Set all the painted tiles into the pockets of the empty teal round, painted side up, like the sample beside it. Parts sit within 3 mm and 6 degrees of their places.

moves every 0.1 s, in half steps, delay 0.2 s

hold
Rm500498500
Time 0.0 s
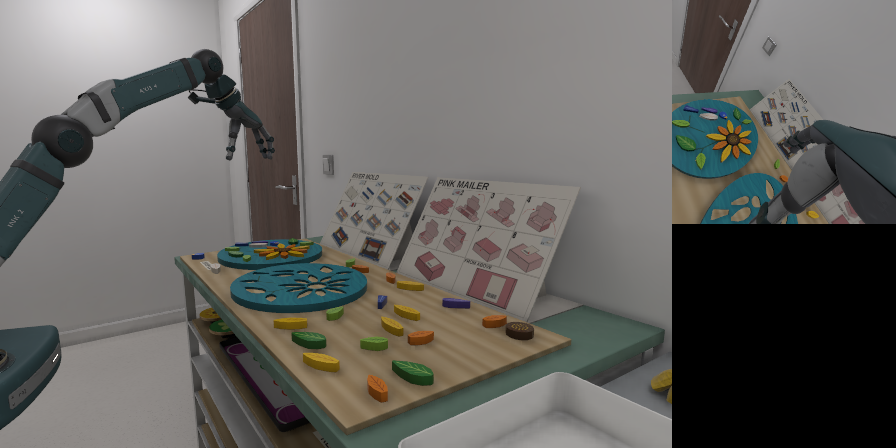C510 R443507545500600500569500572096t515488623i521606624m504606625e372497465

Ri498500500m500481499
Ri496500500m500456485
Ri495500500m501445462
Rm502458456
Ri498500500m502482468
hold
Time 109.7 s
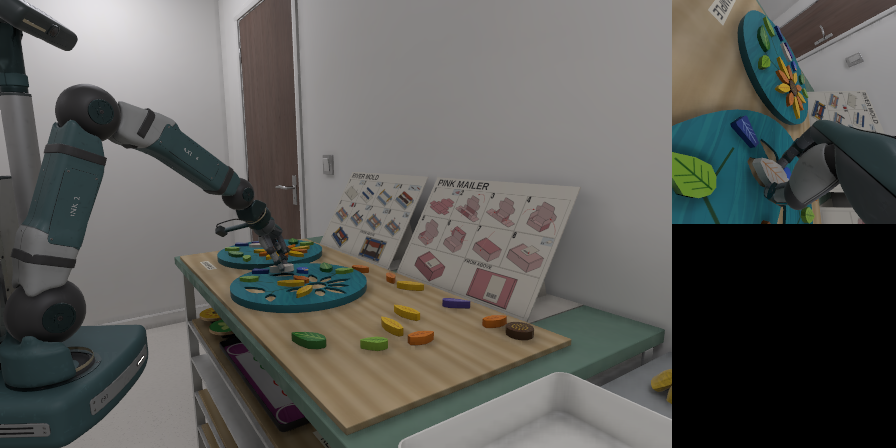C510 R463578536539592491517502599015t515524625i516564626m507545566e394486450

R500510500t501506499i500495499
R499506498
R499504498
R500502500
hold
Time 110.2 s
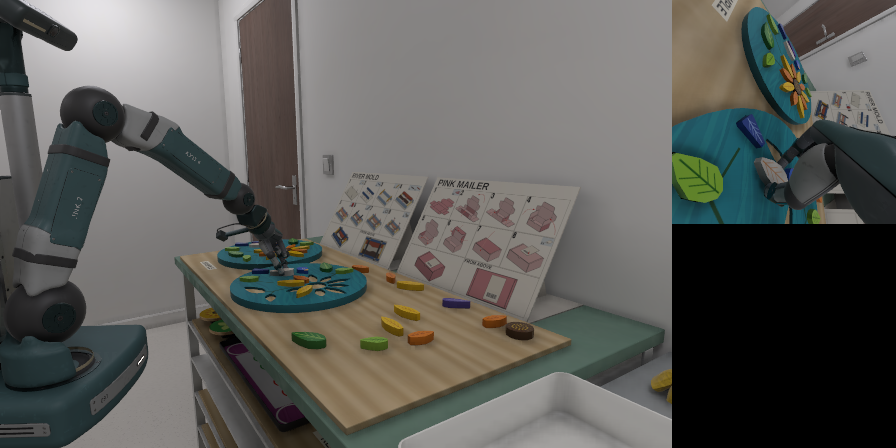C510 R463581536539592491516503599015t515524625i515564626m507545566e395486452

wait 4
Rt500503499i500497499
R500498500t499500500i500499500
R500490500t500498500i500502500
R501482497t500496500i500504500
R505480492501502502500t500490499i500513499m500500502
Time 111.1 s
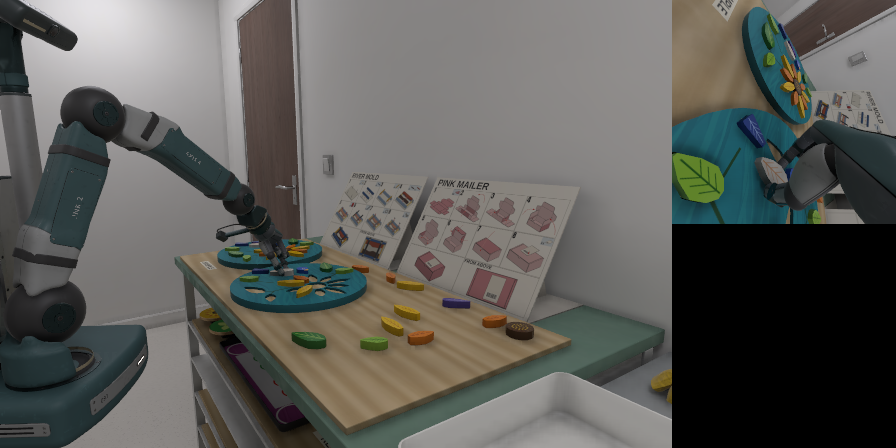C510 R463581536539592491516503599016t515523625i515565626m507544566e395486452

R513482484500508504500t500480499i500523499m500499505
R531490463499516509500t500486500i500519500
R549496439496526512500t500492500i500511500m499499505
R570498414496536517500t500499500
R584498395497546520500m500500503
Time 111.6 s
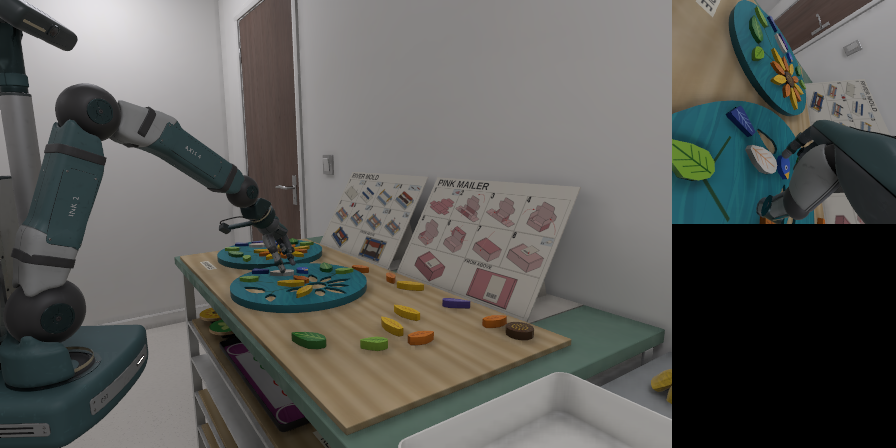C510 R467577531534593487525504597044t515506624i515587626m507543571e394486449

R599500377500554522500
R608500363500560523500i500499500
R615500352502562523500
R619500346501564521500
R618500344503564520500
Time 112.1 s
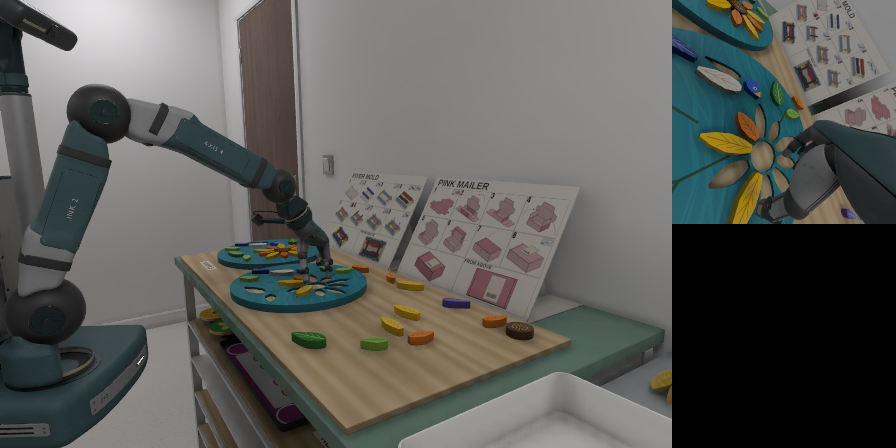C510 R490577501505597477564514575044t515506624i515588626m507543574e401486446

R617500345505562518500
R609500352506556515500
R598500362505550513500
R583500381504542511500
R569500399505536507500
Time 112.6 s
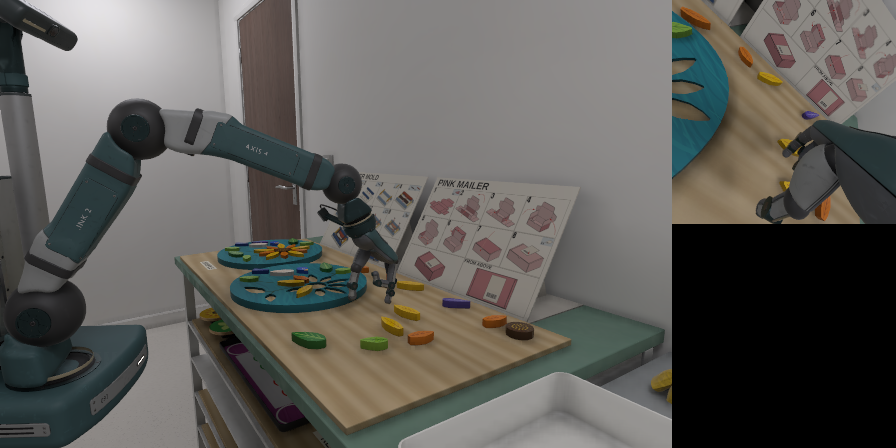C510 R520577461476596488592527528044t515506624i515587626m507543574e424496439

R551502425504526505500
R531502452501514504500
R514500475501506502500
hold
hold
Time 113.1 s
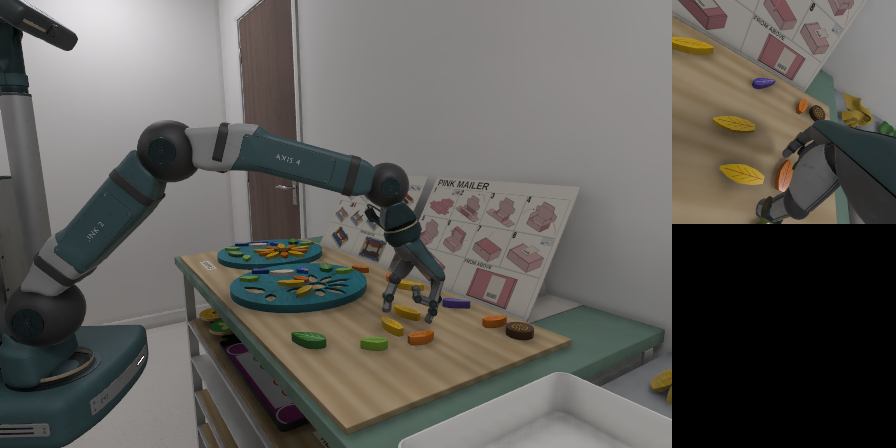C510 R532577445469595496594532510044t515506624i515587626m507543574e434503434

R502500499
hold
hold
hold
R501500497498496494500
R502500495498490488500
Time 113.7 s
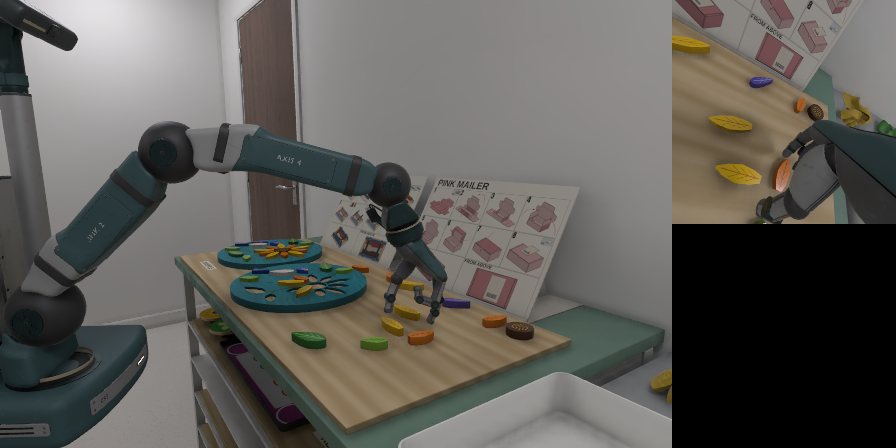C510 R532577444469595496595531509044t515506624i515587626m507543574e434503433

R505498492495484482500
R507498491491480478500
R508500488489476472500
R508500488488476468500
R507504491488478473500
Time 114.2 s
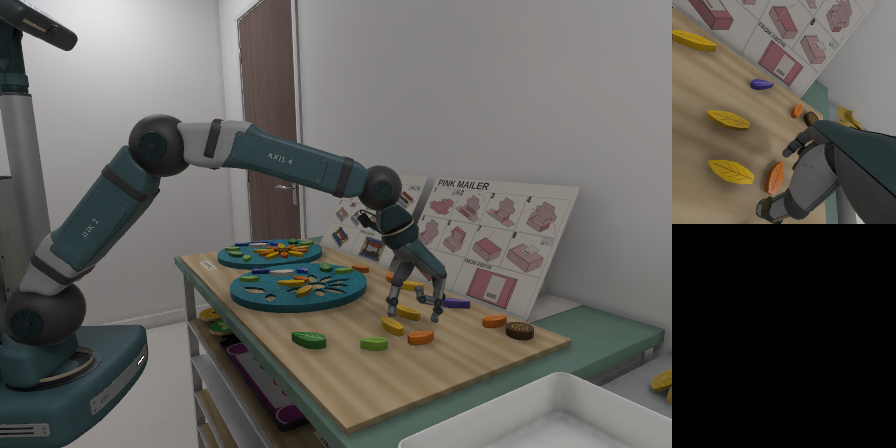C510 R534577443481598490596520519044t515506624i515587626m507543574e430500433

R505510492490482478500
R502512495492490486500
R501510497
R500506500
R500502500500500500500
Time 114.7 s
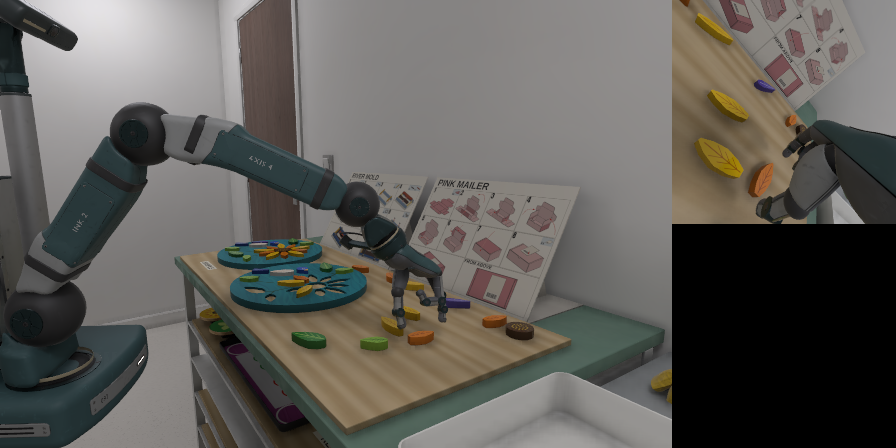C510 R536579440506598479594502534044t515506624i515587626m507543574e424496432

R500500500
hold
hold
hold
hold
R500494500
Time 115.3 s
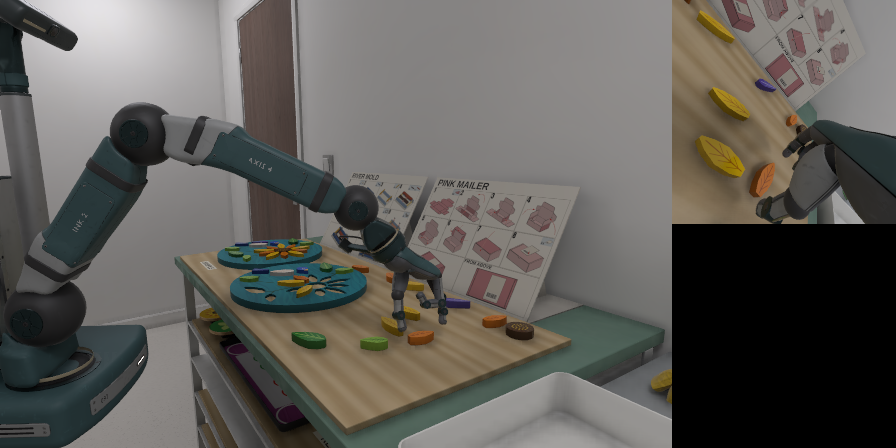C510 R536580440507597479594501535044t515506624i515587626m507543574e425496432

R500490500501502502500
R497488503504506509500
R496488506508512516500
R493492509511518524500
R492498512513524529500
R492500512512526532500
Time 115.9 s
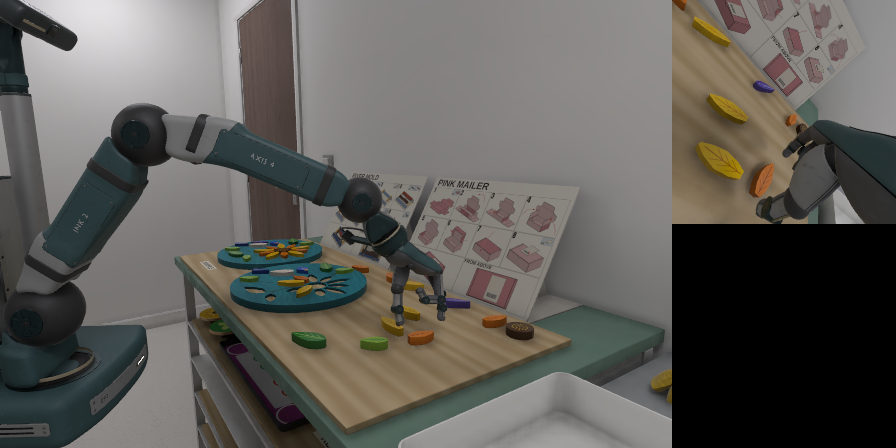C510 R536577440500598482595506531044t515506624i515587626m507543574e425496432

R492502512511524528500
R493500509508520521500
R494500507504514516500
hold
R500500500501502502500
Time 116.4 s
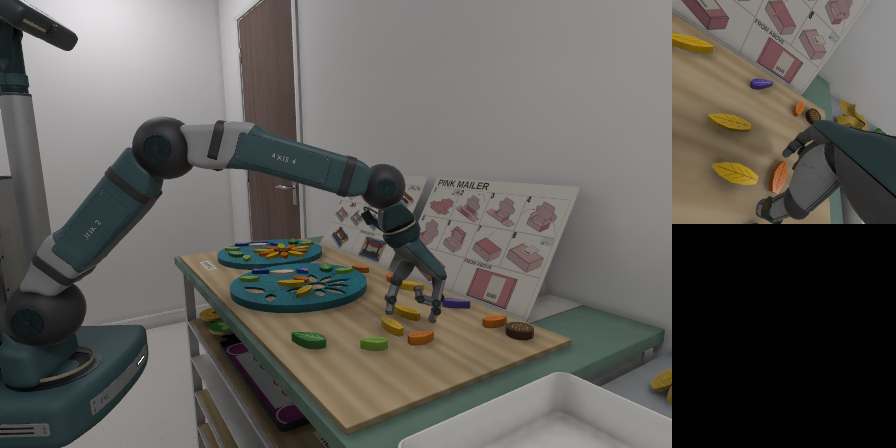C510 R532577444473596494595528512044t515506624i515587626m507543574e433502433

hold
hold
hold
R501500497499496496500
R502500495496490491500
R505500492494484483500
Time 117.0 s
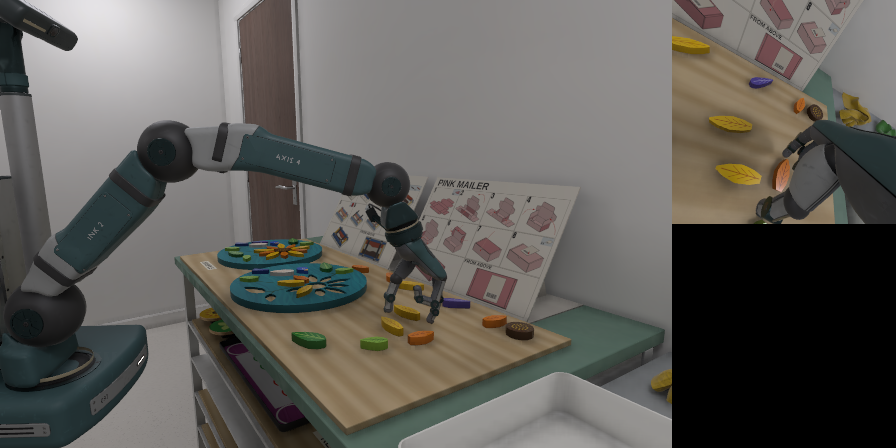C510 R532577444469595496595531509044t515506624i515587626m507543574e434503433

R507498491491478476500
R508498488489476472500
R508500488489476470500
R507506489488480475500
R503510492490484478500
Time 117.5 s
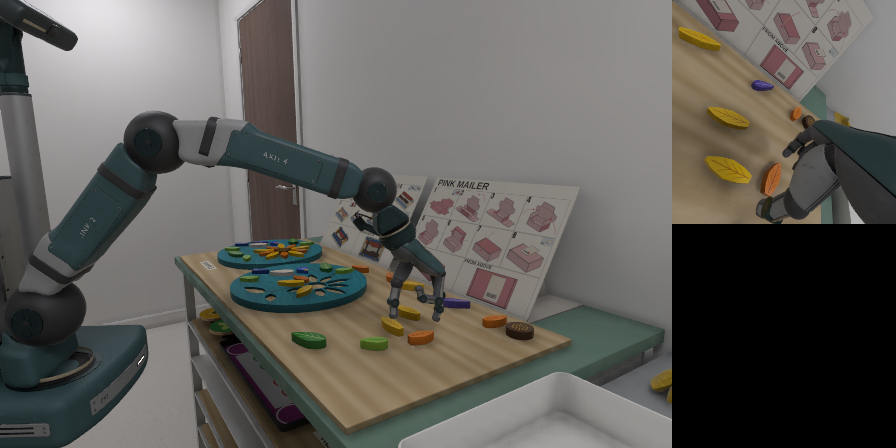C510 R534577442487598487596515523044t515506624i515587626m507543574e428498433

R502512495492490486500
R501512497
hold
R500502500500500500500
hold
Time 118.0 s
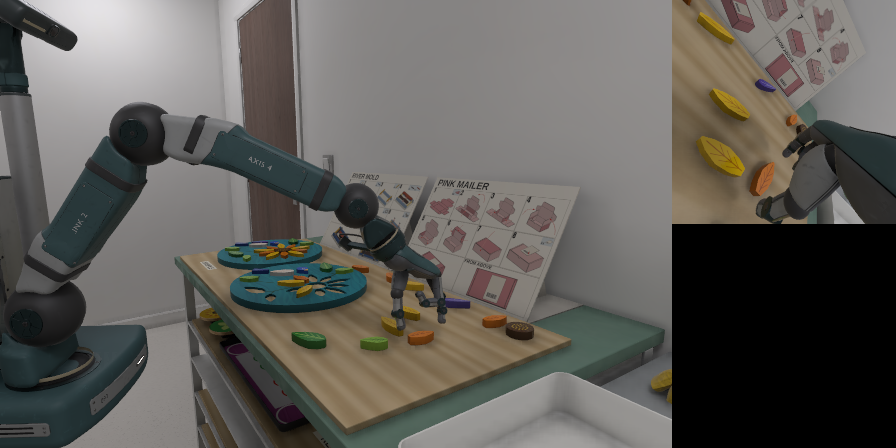C510 R536579440506598479594502534044t515506624i515587626m507543574e425496432

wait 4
R500494500
R500490500501502502500
R499486503505506507500
R496488506508512514500
R495494508511518524500
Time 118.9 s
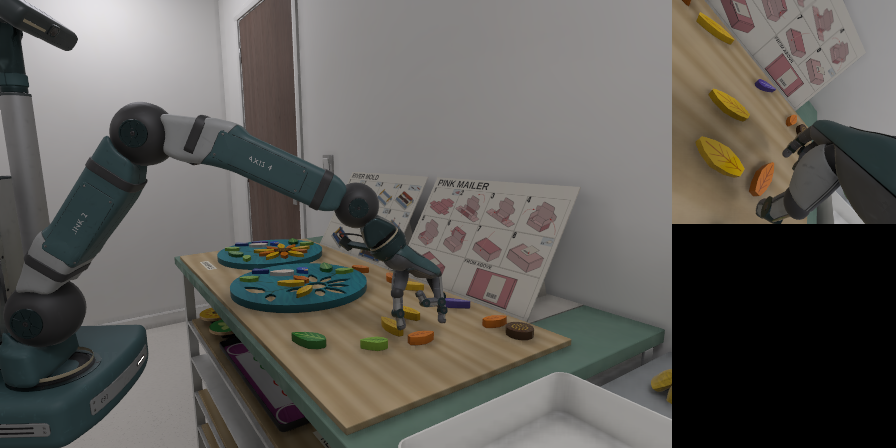C510 R536579440505598479594502534044t515506624i515587626m507543574e425496432

R493498511513522529500
R492500512511524530500
R492500512511524528500
R493500509508520521500
R496502506506514515500
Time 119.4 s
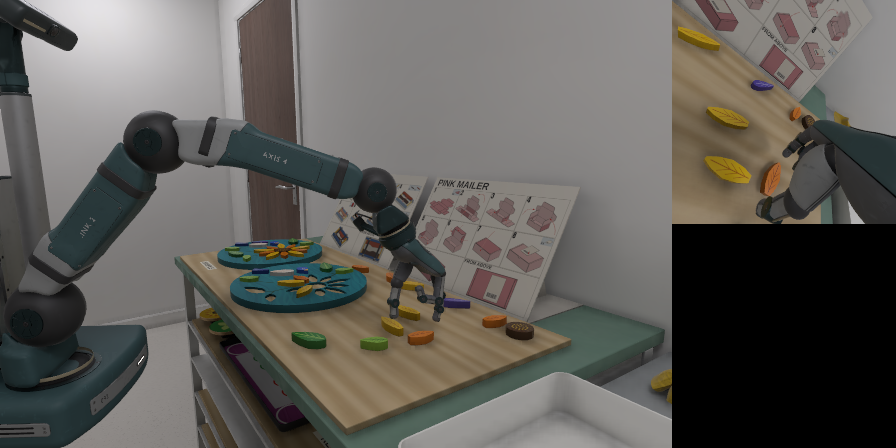C510 R534577442482598489596520519044t515506624i515587626m507543574e430499433

R497500503503508507500
hold
hold
hold
hold
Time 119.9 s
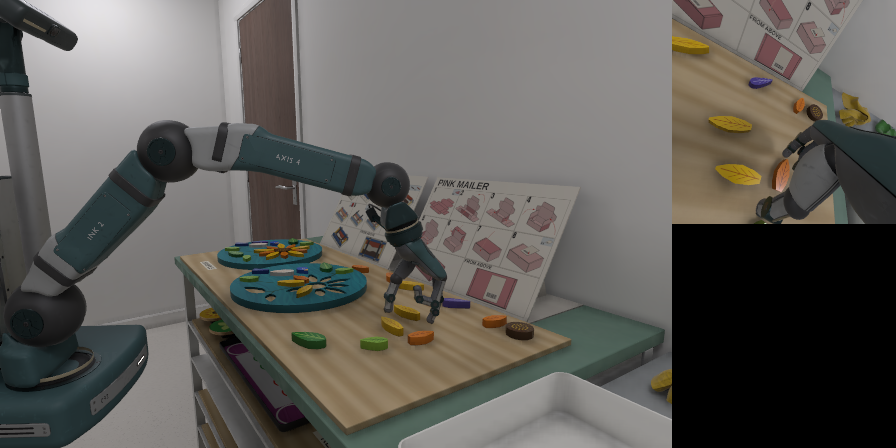C510 R532577444470595496595531509044t515506624i515587626m507543574e434503433

R497502499t500496500i500504500
R495504498499500498500
R493514498500500496500
R495522498
R497522499
R499518498
R499510487500502500500
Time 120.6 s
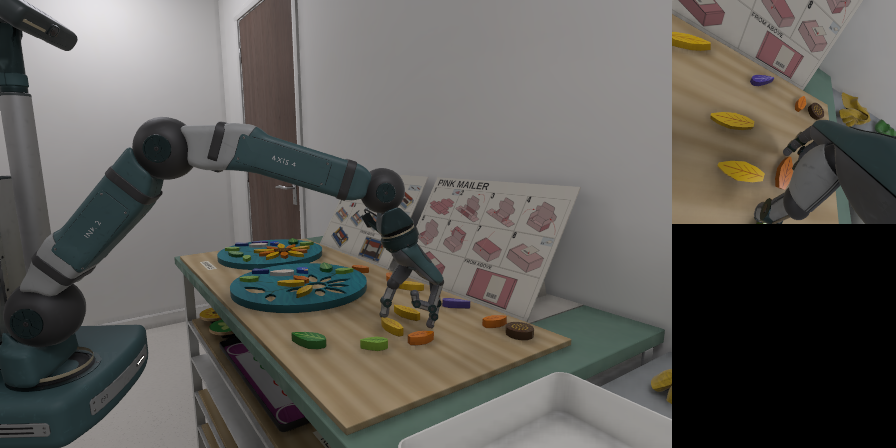C510 R531580444472596496595529509050t515502624i515591626m507543574e432501433

R502504476499504498500
R501500470500504500500
R498500471500506500500
R493500471500506500500
R491498471500504500500
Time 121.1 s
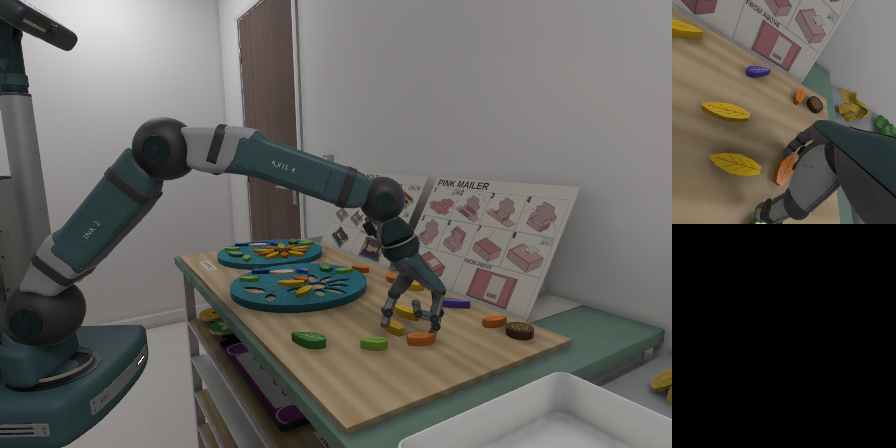C510 R531582440472596497596528507050t515502624i515591626m507543574e433502432

R493490481500502500500
R497480493500502500500
R499470498502504499500
R501468497503508497500
R503476497507520491500
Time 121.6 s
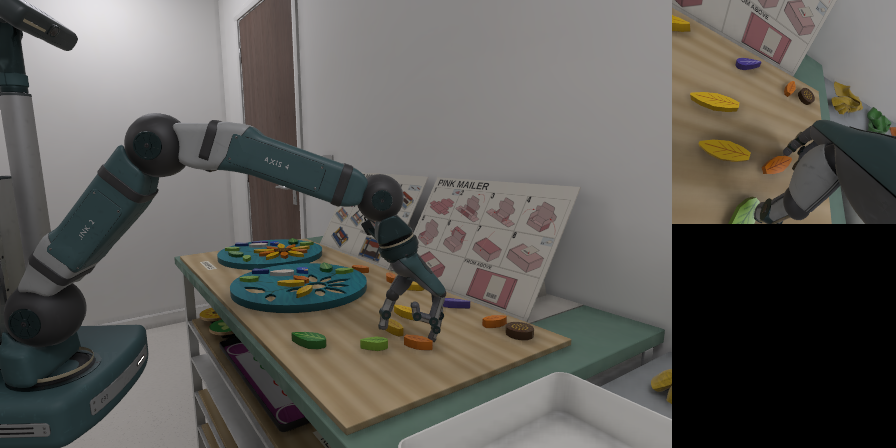C510 R529580435472596498596528503050t515502624i515591626m507543574e431500430

R505488496512532487500
R507494495518540480500
R506498493522546474500
R506500493525548471500
R503504492527546470500
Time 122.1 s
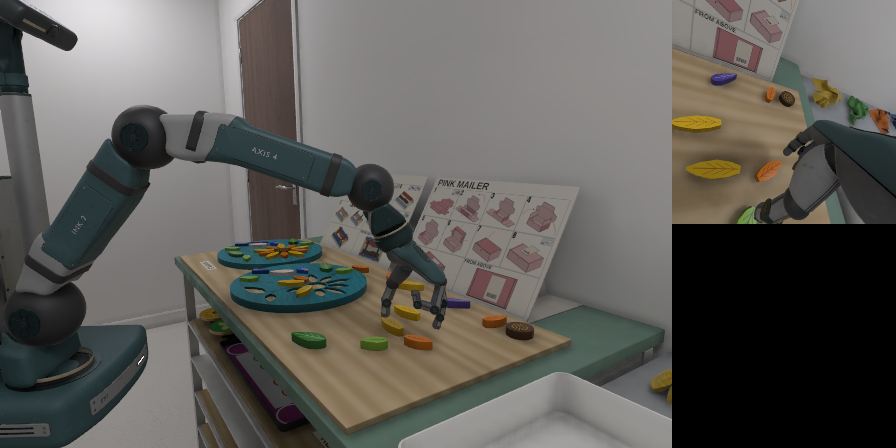C510 R531575434482598512597519484050t515502624i515591626m507543574e426496429

R502514495525538471500
R500520496521528475500
R500522496513516484500
R501520497506508493500
hold
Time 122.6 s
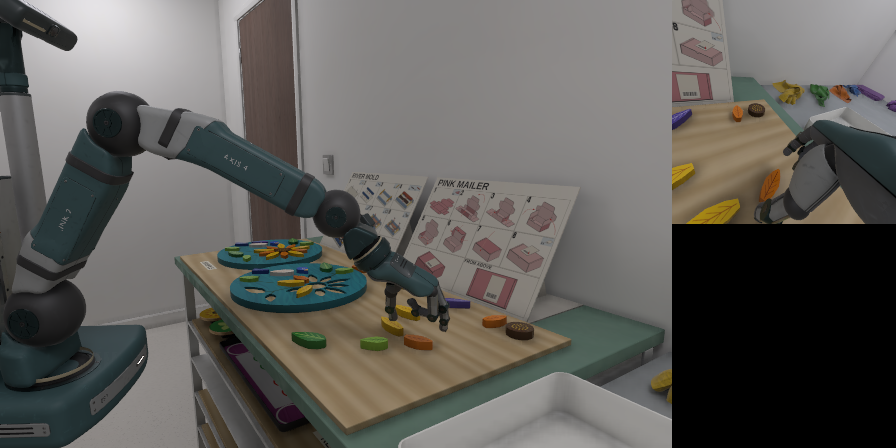C510 R533578434518592535587502450050t515502624i515591626m507543574e418492428

hold
hold
hold
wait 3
R500510500t500505500i500497500
R500520500
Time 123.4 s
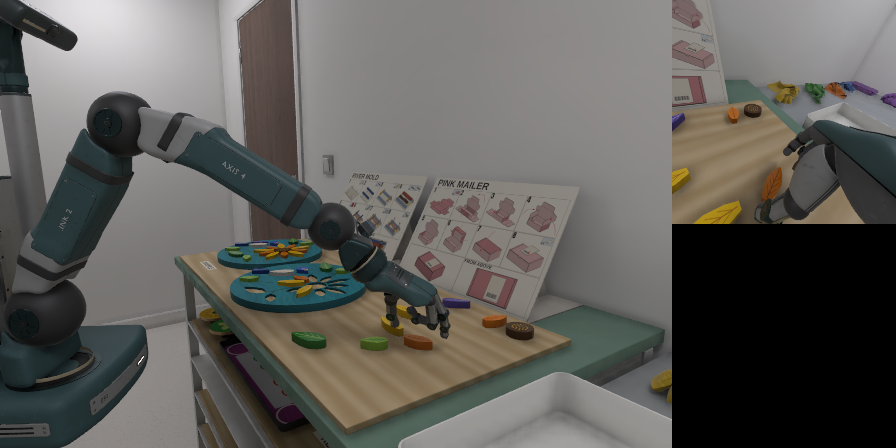C510 R534580434520591536586502449050t515502624i515591626m507543574e419492428

R500526500t500505500i500497500
R500522500t500505500i500497500
R500514500t500505500i500496500
hold
Rt500504500i500496500
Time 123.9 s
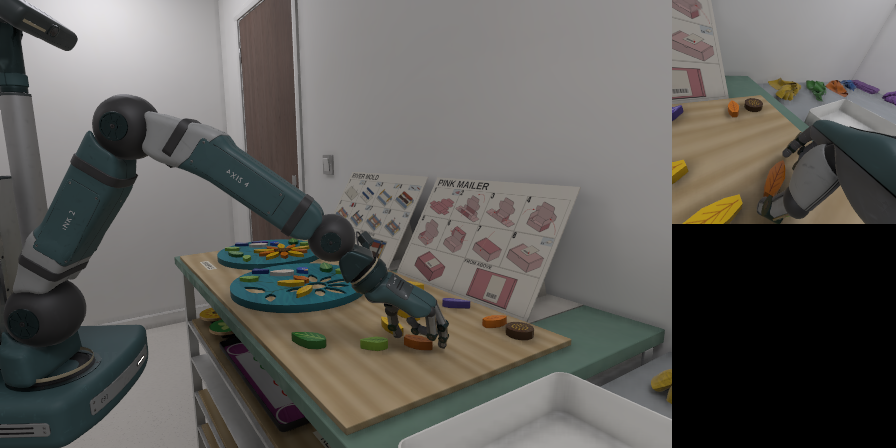C510 R534585434520591536586502449041t515509624i515587626m507543574e420493428

Rt500504500i500496500
Ri500496500
Rt500503500i500496500
Rt500503500i500495500
Rt500503500i500495500
Rt500499500i500498500
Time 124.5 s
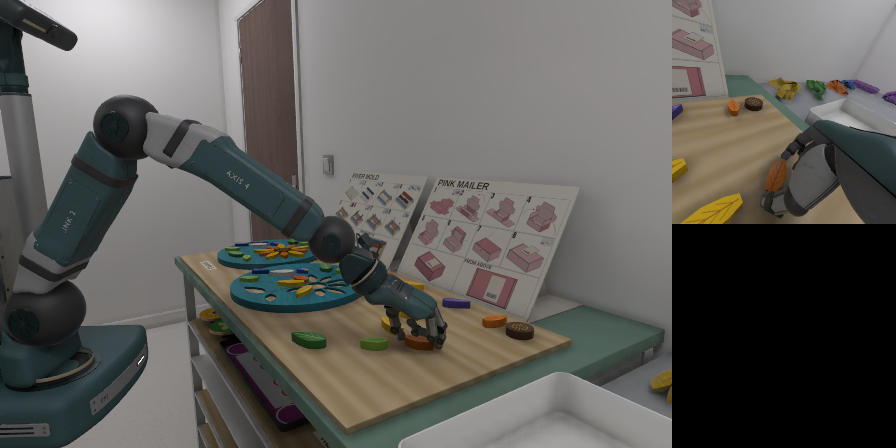C510 R534585434520591536586502449032t515514624i515580626m507543574e421493428

Rt501503500i501496500m500500499
R500500500501502497500t501505499i501495499m500500497
R498500501510510492500t501507499
R496500500517518487500i500495499m500500497
R495502498523524483500m500500497
R495502498525524482500m500500497
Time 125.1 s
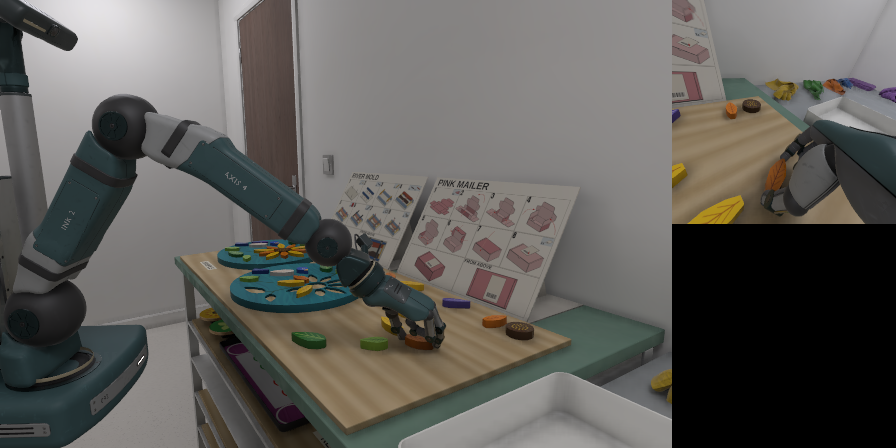C510 R534585434525588539583501445029t515516624i515577625m507543572e420493428

R497496499517516487500i500494500m500500497
R499488498
R499476503
R495466510500498500500
R485470534500494500500
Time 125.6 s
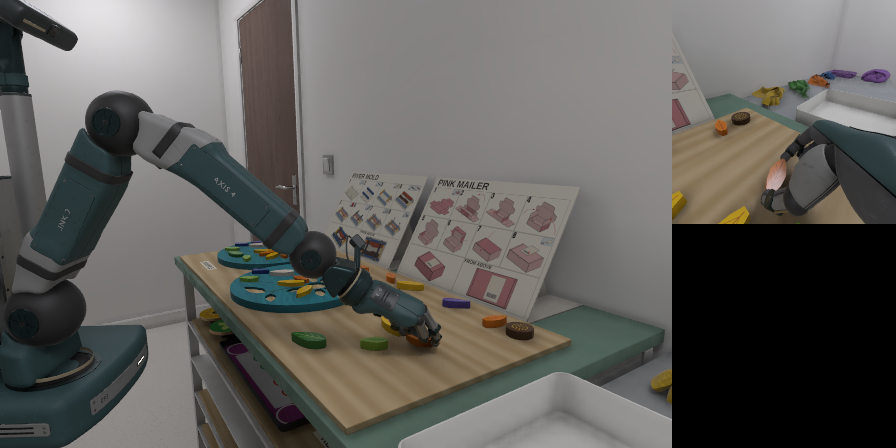C510 R533583434540579547575502434029t515516624i515577626m507543567e418492428

R473478559498488501500
R463488589497480503500
R453496612495474504500
R444498635495470504500
R438498647496466501500
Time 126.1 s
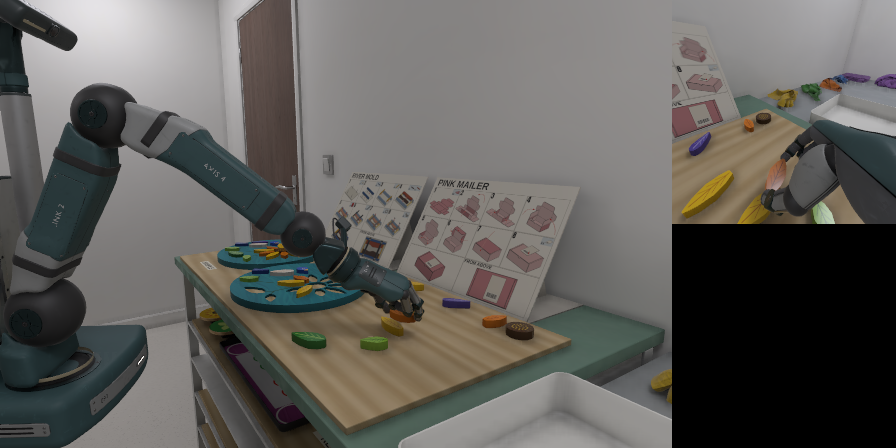C510 R527578448533580550582501443029t515516624i515577626m507543567e411488431

R436498653496464501500
R437500654496464501500t499505500i501494499m500501499
R438500647497466503500
R443500637497468503500
R451500615498474501500
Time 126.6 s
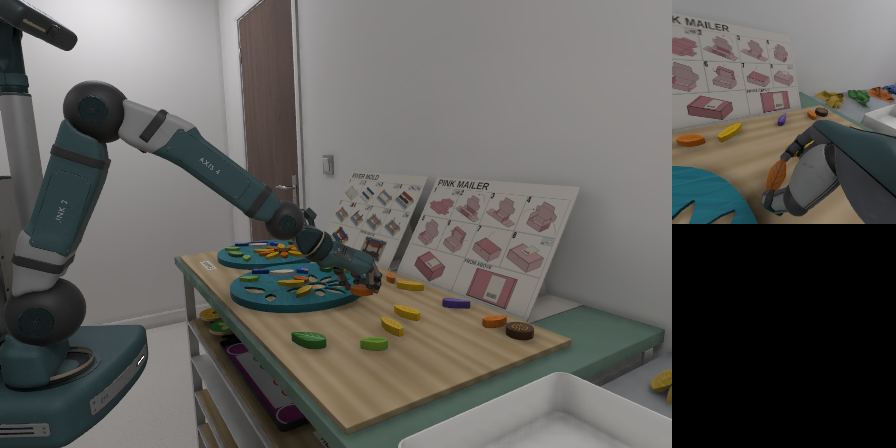C510 R508577489514583554596501473030t514515624i515577625m507544567e404486439

R462502591498478501500
R474504557
R487504528500494500500
R494502513
hold
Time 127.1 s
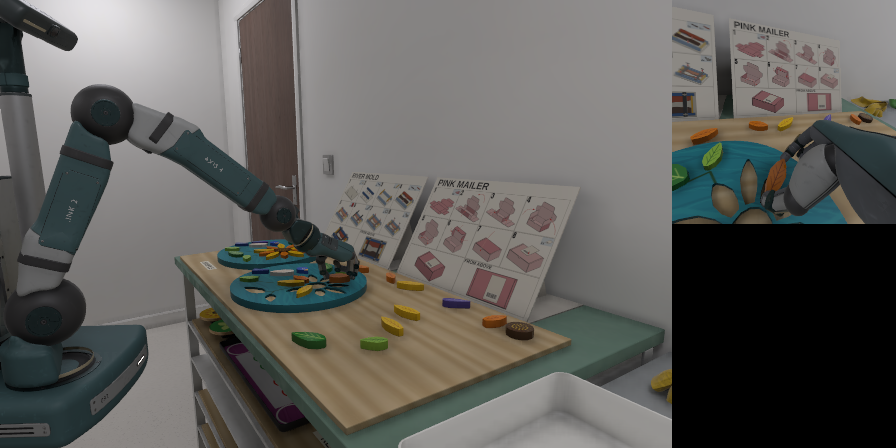C510 R500578508505584554599501488030t514515624i515576625m507544566e404487444

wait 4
R500500500500500500500
Rt501506499
hold
hold
R501500497499500503500
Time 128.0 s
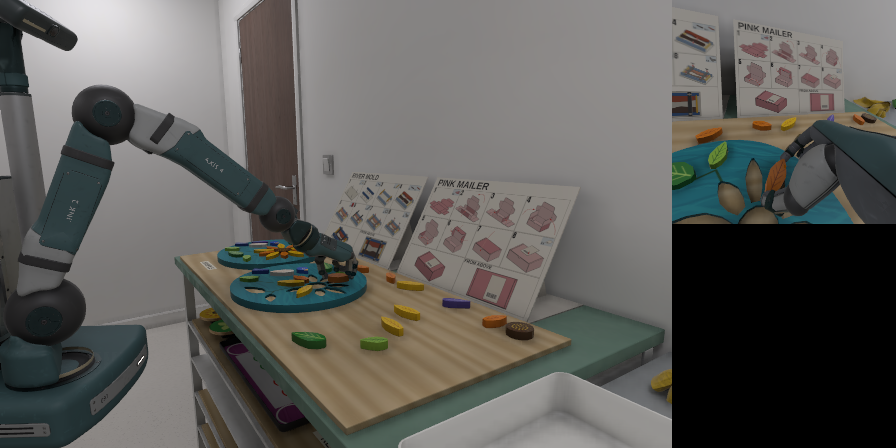C510 R499578509505584554599501489030t514515624i515576625m507544566e404487444

hold
R501504497500502504500
R501510497
R501512497
R499512498
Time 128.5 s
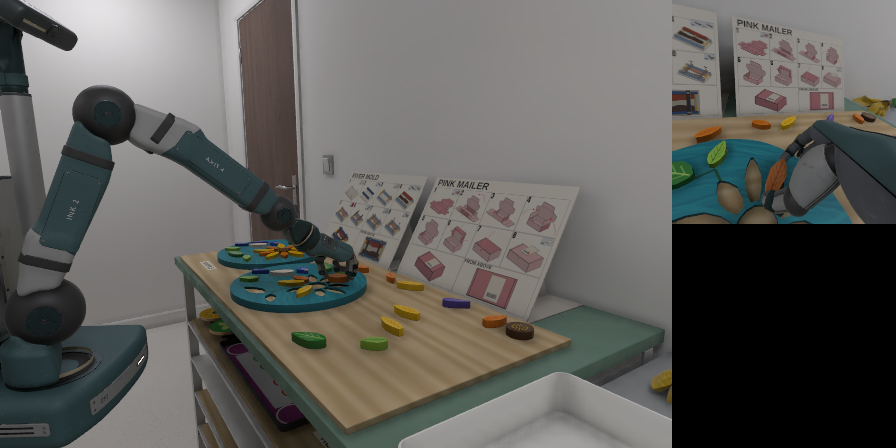C510 R500579509504585553599503488030t514516624i515577625m507544566e404487445

R500510500
R500508500
hold
hold
hold
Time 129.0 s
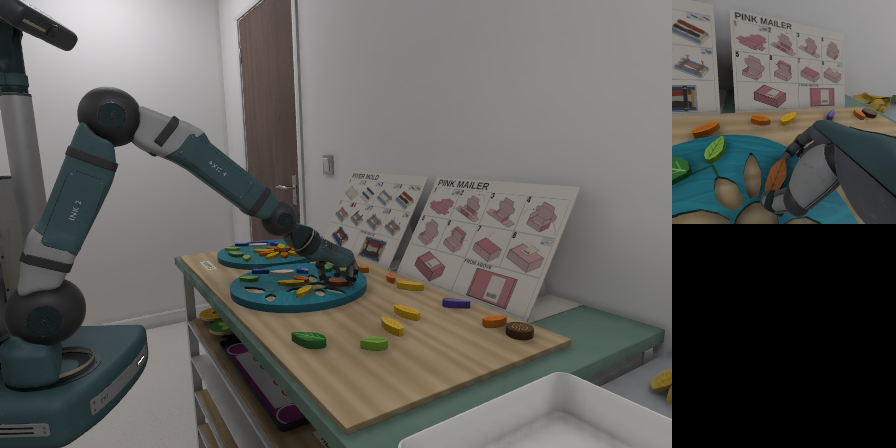C510 R500582509503585553599504488030t514516624i515577625m507544566e406488445

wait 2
R500500500t501503500i500497500
R500498500t500499500i500499500
Rt500498500i500502500
R500496500t500496500i500504500
R500488500t500496500i500505500
R500480500i500504500m500500501
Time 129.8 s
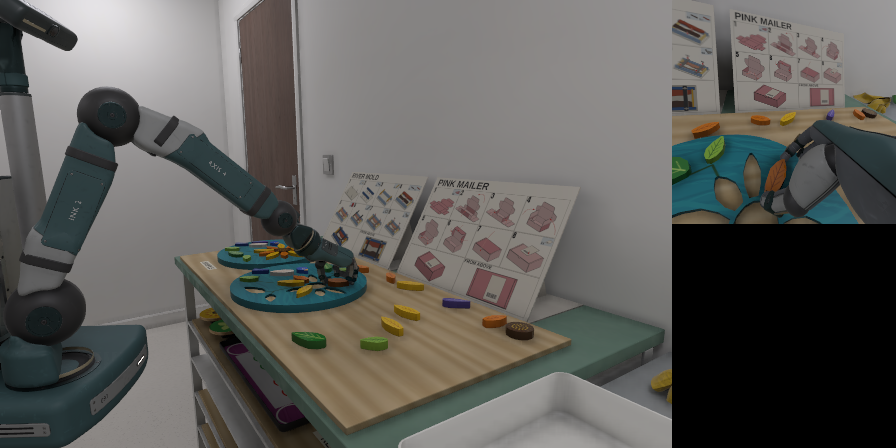C510 R500581509503585553599504488032t515514624i515577625m507544566e405488445

R500476500i500503500m500499504
R500476500m500499505
R500484500m500500505
Rm500500504
hold
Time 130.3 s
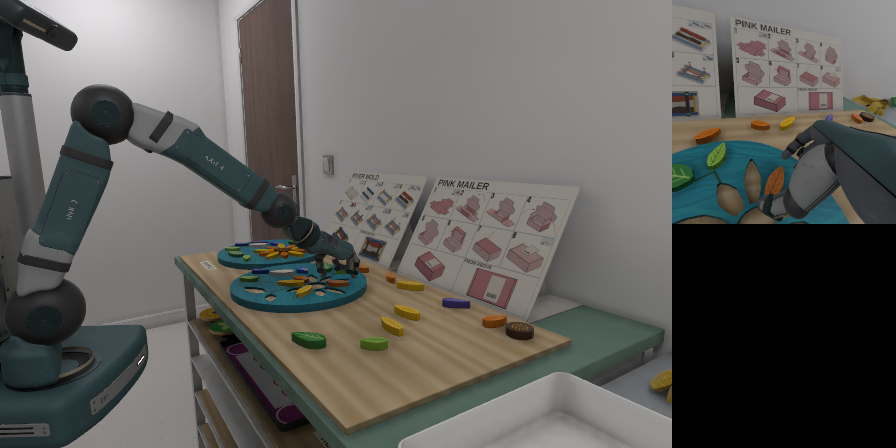C510 R500576509503585553599504488038t515510624i515583625m507543571e403487444

hold
hold
R505500513490490502500t501505500i500495500
R511498528479478501500
R519498550468464499500t500505500i500495500
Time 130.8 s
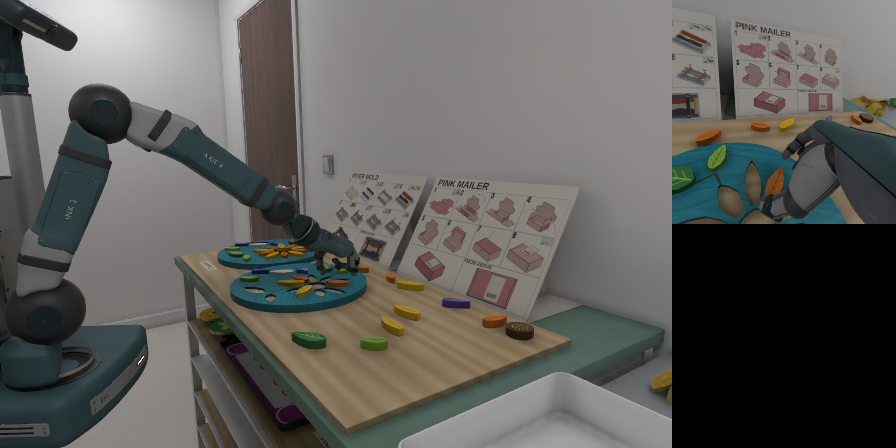C510 R500576509503585553599504489038t515510624i515583625m507543574e403487444

R524498570460450496500t500504500i500495500
R529498587456438491500t500504500i500495500
R531498598456430487500
R530498602459426481500t500499500i500499500
R526498603463426476500t500504500i500495499m500500499
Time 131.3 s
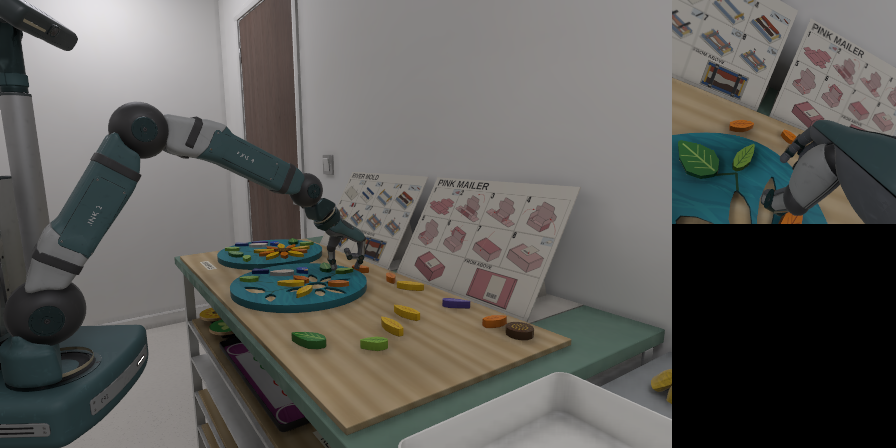C510 R505576524491598519595503531027t515517624i515575626m507543574e414493453

R524498598470430473500t500502500i500499500m500500501
R520500587476438471500t500503500i500496500m499500500
R515510569482450475500i500502500m500500501
R511516551488462479500
R505518530492478486500
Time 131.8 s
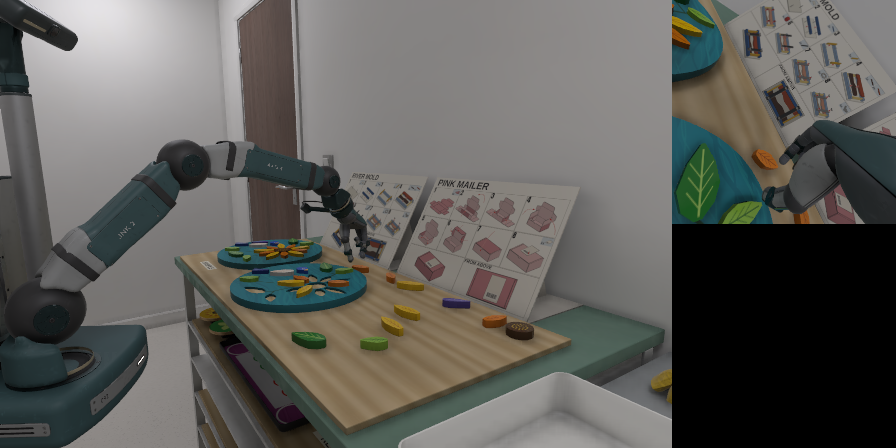C510 R513576548512599488559503580023t515520624i515571625m506543574e426509470

R501514513498490494500
R499508503501498497500
hold
hold
hold
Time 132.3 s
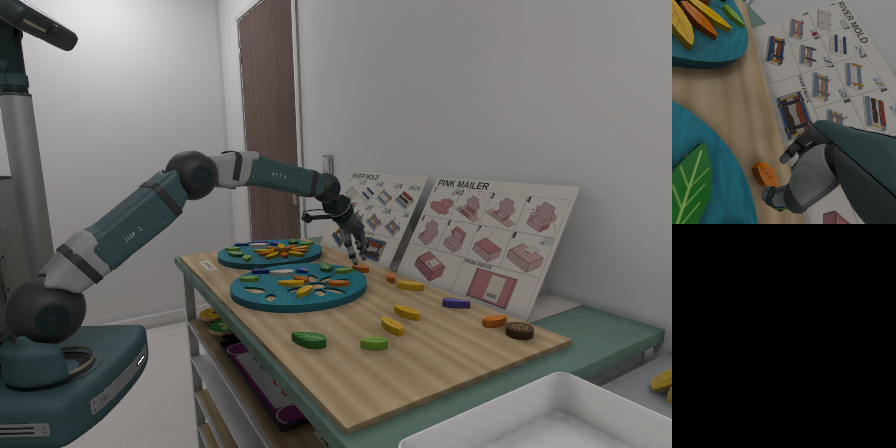C510 R514580553522597486547502588023t515520624i515574625m507543574e428515475

hold
R500510500t500504500i500496500
R498520501
R498524501t500504500i500496500
R498520501t500504500i500496500
R500512500i500496500
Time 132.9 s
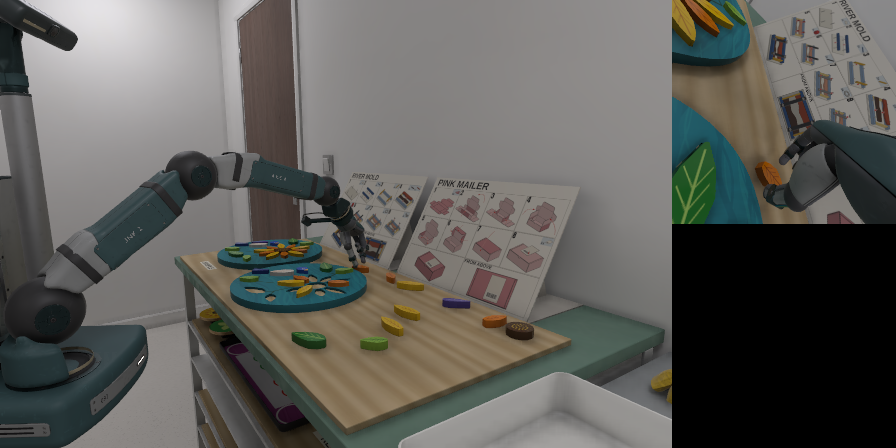C510 R514583553522597486548502588019t515523624i515570625m507543574e428515475

Rt500504500i500496500
R500500500t500504500i500496500
Ri500496500
Rt500504500i500496500
Rt499500500i499500500
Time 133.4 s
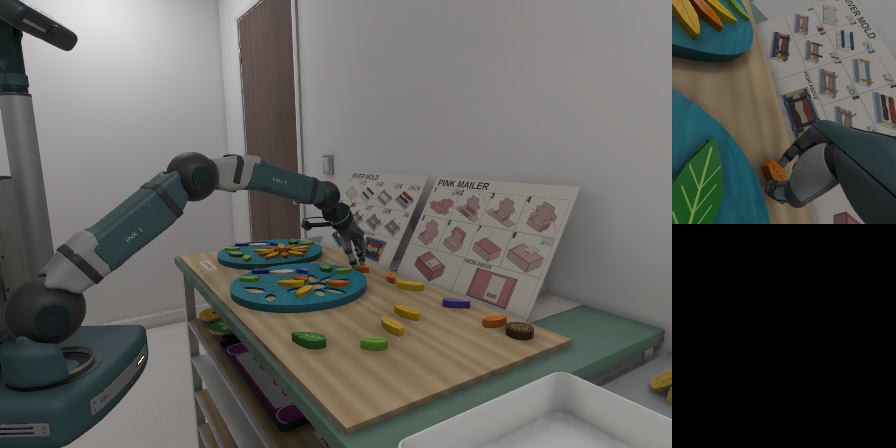C510 R514585554522597486548502588011t516528624i516565625m507543574e428515475

Rt500503499i500497499m500500499
Rm500500497
Rt501505499i501495499
R502498499503506503500t500504499m500500497
R504498499505514509500m500500497
R504500499507518512500
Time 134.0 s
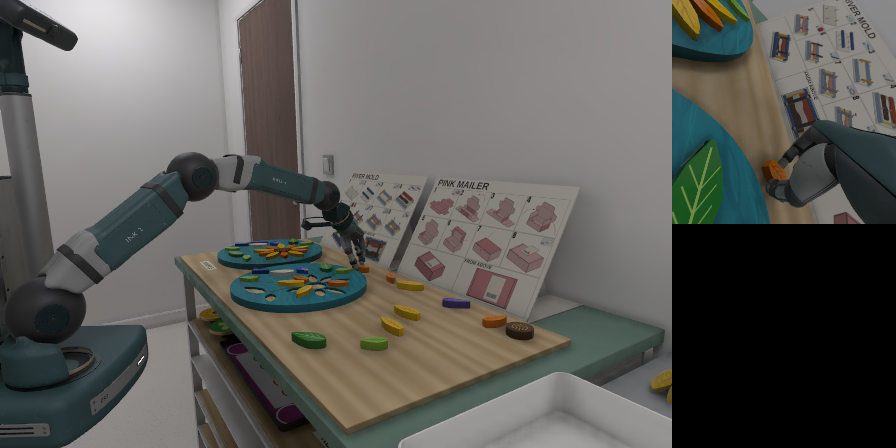C510 R514585554521597486548502588009t515529624i515564625m507544572e428515475

R504500499506518511500t500504499m500500498
R501500497505510507500
Rm500500499
R500500500m500500499
R500500500500500500500
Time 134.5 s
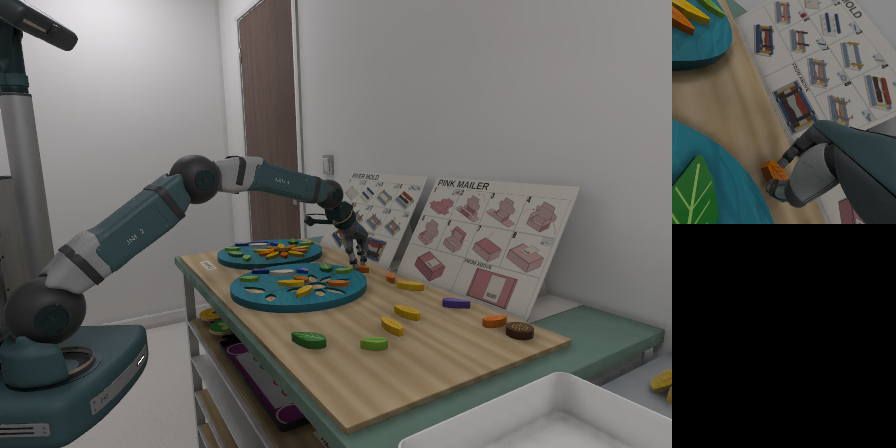C510 R514585553512599489559502581009t515529624i516563625m507544569e429517475

R500500500
Rt501505499m500500499
hold
hold
Rt500502500i500498500
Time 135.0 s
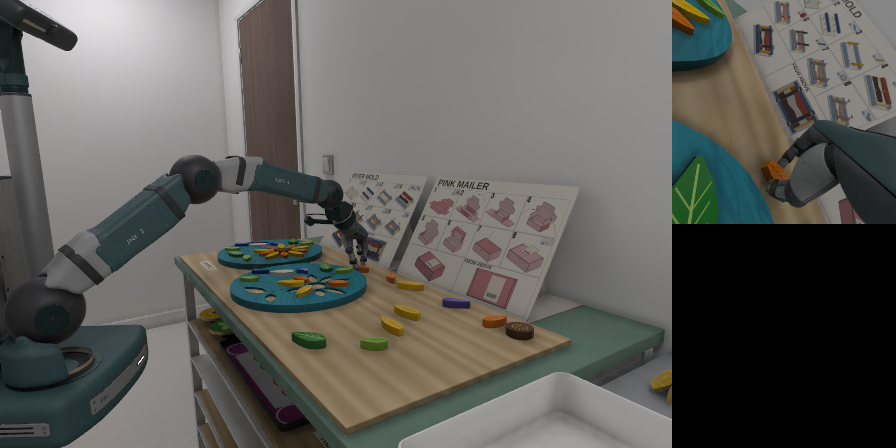C510 R514585553512599489559502581009t515529624i516563625m507544567e429517475

R500496500t499500500i500499500
R500490500t500498500i500502500m500500501
R500484500t500496500i500504500
R499476498t500489500i500512500m500500502
R497470499501504502500t500478500i500522500m500500502
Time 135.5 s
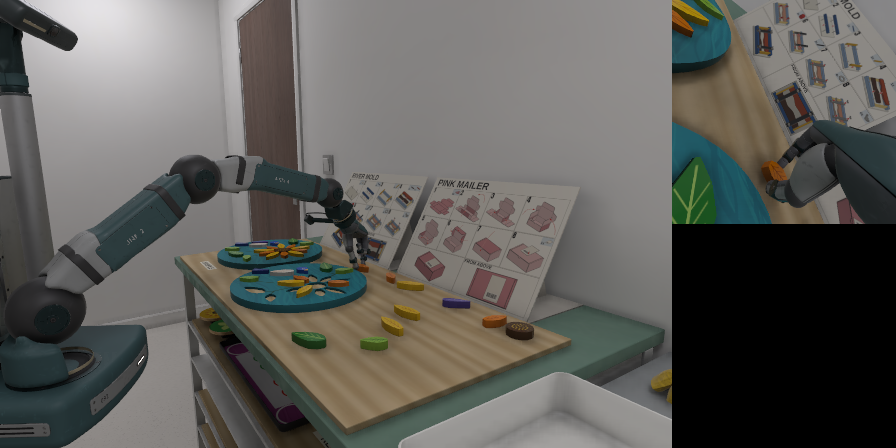C510 R514583554512599489559502581011t515528624i515565626m507544568e429517475

R496472500503510507500t500482500m499501503
R493478498506520515500t500488500m499500505
R489488498509530522500
R484496497510538526500
R480500497513546529500
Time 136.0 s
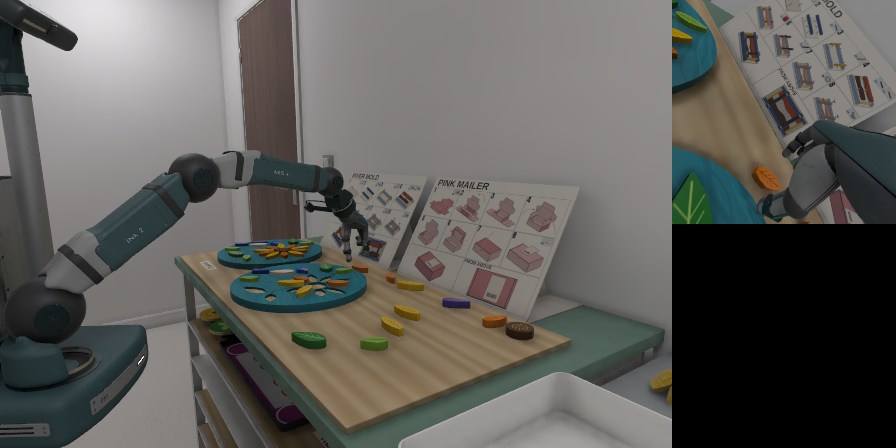C510 R513577553503600491567504575043t515507624i515587626m506544572e429516475

R477502496516552530500
R474502493517554528500
R474500493519556527500
R474500493520556525500
R474500493520554520500
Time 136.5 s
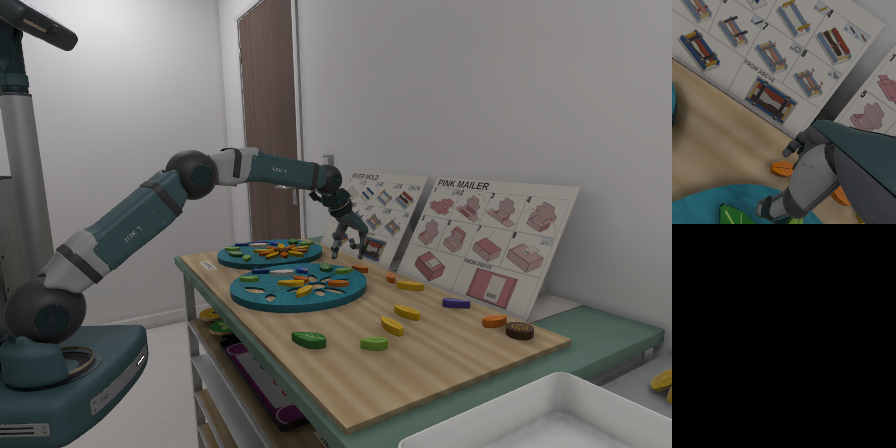C510 R506577553477597510590517540044t515506625i515587626m506544574e428514474

R476502492519548516500
R478502493518540514500
R485502495514530510500
R490500497510520505500
R495500498505510502500
